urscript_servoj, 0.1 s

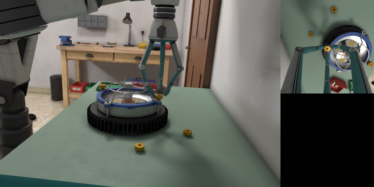R joints 104 47 -80 98 96 -104 -93, 634 -257 115, 0 0 -100, -82 57 0, 29, tips 0 -21 199, 18 10 199, -18 10 199. Torso joints 253. Base. Camera 612 -910 294, -5 96 -28, 100 7 4
servoj([1.8170, 0.8256, -1.4002, 1.7124, 1.6825, -1.8123, -1.6293])
rq_move(213)
set_thumb([0.000, -0.021, 0.199])
set_index([0.018, 0.010, 0.199])
set_middle([-0.018, 0.010, 0.199])
set_torso([0.253])
set_base([0.000, 0.000, 0.0000])

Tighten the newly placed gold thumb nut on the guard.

servoj([1.7929, 0.8303, -1.3881, 1.7224, 1.6653, -1.8075, -2.2994])
set_thumb([0.000, -0.020, 0.199])
set_base([0.000, 0.000, 0.0001])
